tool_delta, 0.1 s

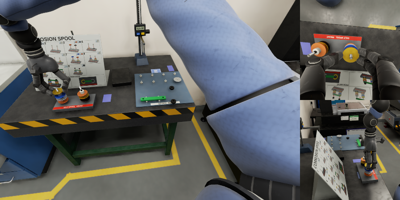R -454 422 515, -1 100 0, -99 -1 -14, 40, tips 0 -31 176, 15 31 178, -15 31 178. Base. Camera 530, 0 69 72, 100 0 0

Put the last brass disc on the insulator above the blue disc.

R500500506500500500485t500502500i500498500m500498500 B500500500
